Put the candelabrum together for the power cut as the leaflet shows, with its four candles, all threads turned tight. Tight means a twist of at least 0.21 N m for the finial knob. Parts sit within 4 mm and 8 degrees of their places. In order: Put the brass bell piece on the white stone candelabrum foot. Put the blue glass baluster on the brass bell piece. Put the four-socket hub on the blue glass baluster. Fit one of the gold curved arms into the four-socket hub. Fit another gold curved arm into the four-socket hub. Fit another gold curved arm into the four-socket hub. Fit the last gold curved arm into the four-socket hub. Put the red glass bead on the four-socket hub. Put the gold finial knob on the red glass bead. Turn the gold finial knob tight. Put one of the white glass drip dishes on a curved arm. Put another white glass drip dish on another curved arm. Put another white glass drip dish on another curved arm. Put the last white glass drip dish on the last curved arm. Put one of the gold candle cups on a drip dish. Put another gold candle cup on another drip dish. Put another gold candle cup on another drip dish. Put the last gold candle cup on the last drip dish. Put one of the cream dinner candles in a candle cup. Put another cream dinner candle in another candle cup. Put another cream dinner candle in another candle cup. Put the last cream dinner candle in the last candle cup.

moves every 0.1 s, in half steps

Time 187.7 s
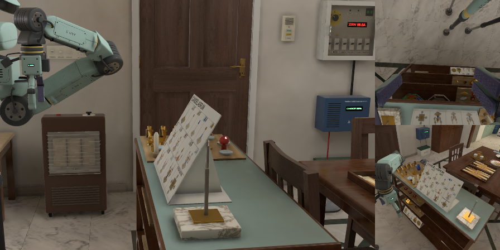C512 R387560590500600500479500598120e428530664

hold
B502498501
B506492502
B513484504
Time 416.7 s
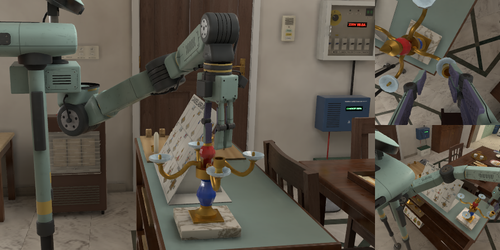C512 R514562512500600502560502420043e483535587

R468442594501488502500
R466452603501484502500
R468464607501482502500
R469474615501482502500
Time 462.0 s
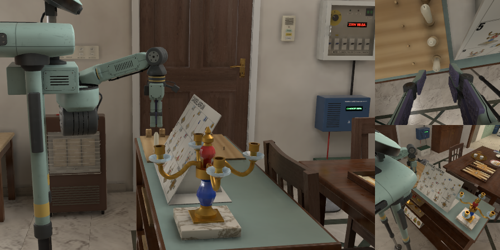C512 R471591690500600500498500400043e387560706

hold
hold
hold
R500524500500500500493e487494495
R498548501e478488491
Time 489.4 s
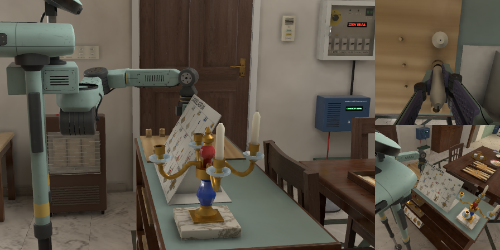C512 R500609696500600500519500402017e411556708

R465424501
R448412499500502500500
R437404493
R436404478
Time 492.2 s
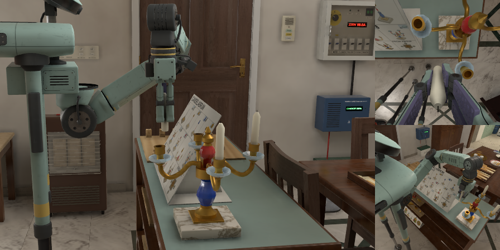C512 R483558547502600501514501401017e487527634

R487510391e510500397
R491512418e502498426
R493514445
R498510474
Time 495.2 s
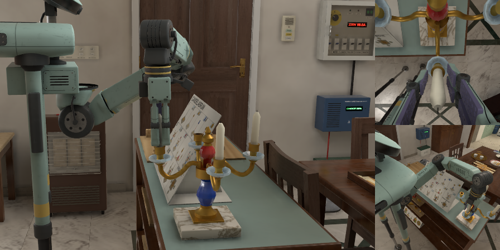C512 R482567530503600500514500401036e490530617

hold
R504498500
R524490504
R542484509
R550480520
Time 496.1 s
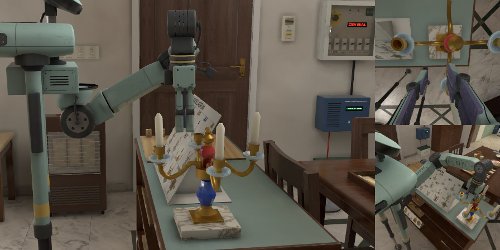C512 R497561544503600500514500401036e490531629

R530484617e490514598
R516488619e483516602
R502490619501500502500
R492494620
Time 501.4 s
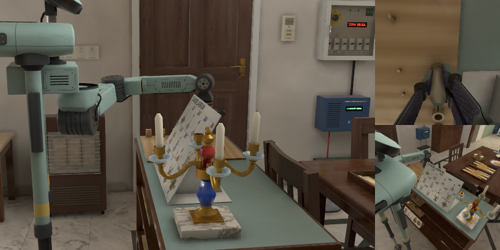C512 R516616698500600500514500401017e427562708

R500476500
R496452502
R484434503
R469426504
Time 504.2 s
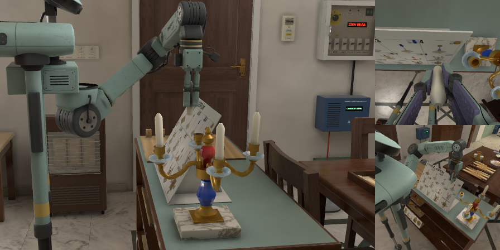C512 R502555587500600499518499402017e470526669

R527520387e570510410
R524524395e551502417
R519524420e541514438
R512524447e535528458
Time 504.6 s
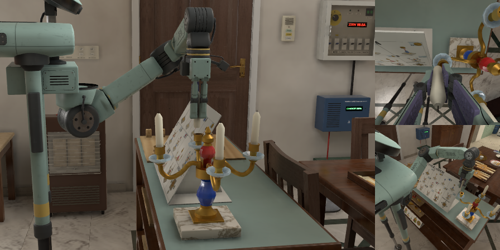C512 R506559567501600499518498402017e482528651

R507516474e523524480
R505506491
hold
hold
hold
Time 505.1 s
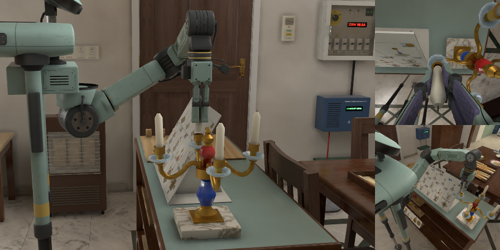C512 R507561565501600498518498402017e485531648

R500504500
R500508500498500501500
R501510502
R501510502
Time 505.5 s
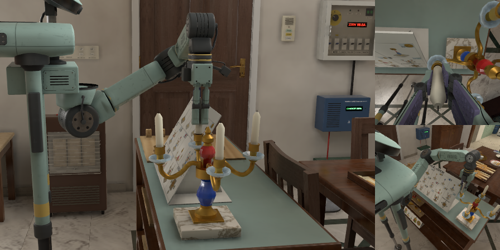C512 R507562565500600497518497402017e486532649

R500510500
R499510498
R500510500
R500510500
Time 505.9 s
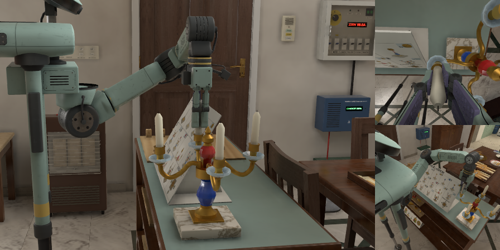C512 R507565565501600497518497402017e486533650

R500510500
R500510500
R500510500
R500508500
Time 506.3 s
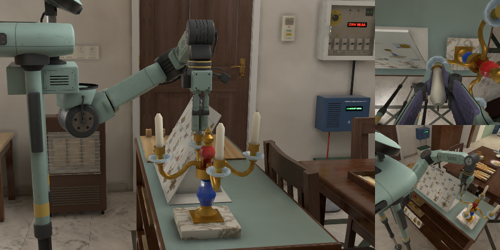C512 R507567565501600497518497402017e486534650

R500504500
R500502500
hold
hold
R500500500500500500529
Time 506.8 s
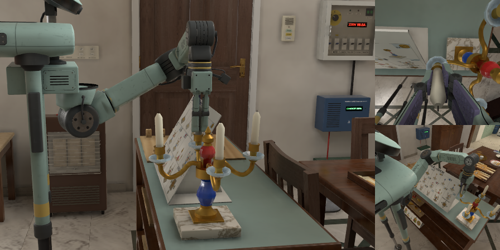C512 R507567565501600497518497402017e486534650

hold
hold
hold
hold
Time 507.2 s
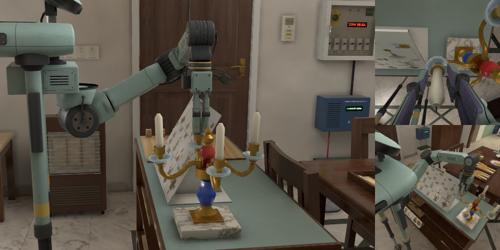C512 R507567565501600497518497402036e486534650

hold
hold
hold
R490496498
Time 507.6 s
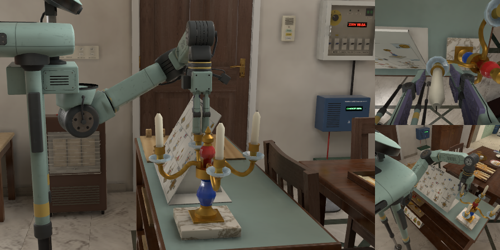C512 R507567565501600497518497402046e486534650

R471488494
R451480495
R436476500
R426474512
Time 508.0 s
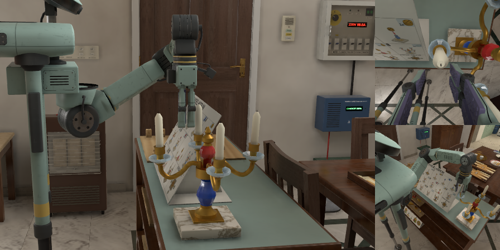C512 R495563565501600497518497402046e484531651

R419476526e480488528
R417478536e476492534
R422480540e475492535
R433482535e478492528
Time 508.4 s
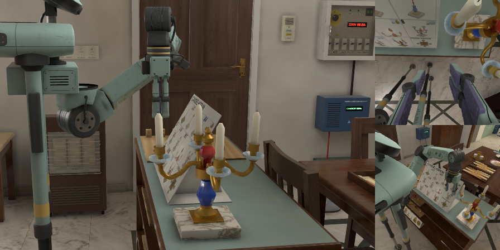C512 R478558572502600497518496402046e478528658

R448486525
R468492516
R488496508
hold
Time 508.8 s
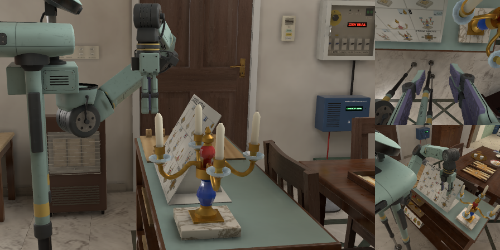C512 R472556575501600497518497402046e476527662

hold
hold
hold
hold
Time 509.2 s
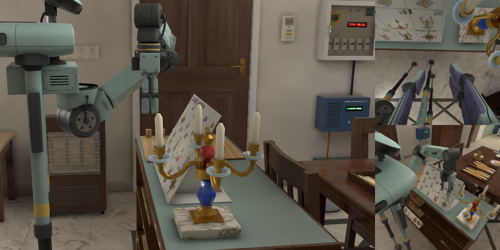C512 R472556575501600497518497402046e476527662

hold
hold
hold
hold
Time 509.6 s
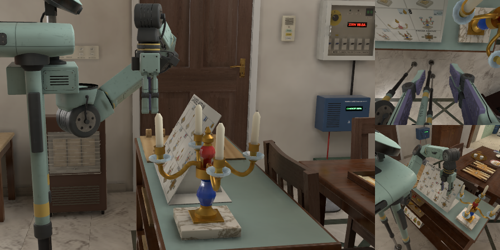C512 R472556575501600497518497402046e476527662

done
